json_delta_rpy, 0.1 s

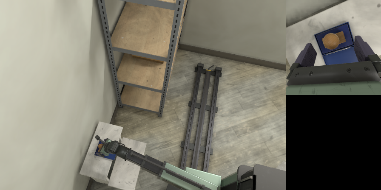R 720 -118 565, 55 -10 -83, -18 -98 0, 93. Base. Camera 347 241 2129, 12 -47 -88, -97 -26 0

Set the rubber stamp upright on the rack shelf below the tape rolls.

{"arm": {"position": {"x": 6.8, "y": -1.0, "z": 0.2}, "grip": 0.66}}
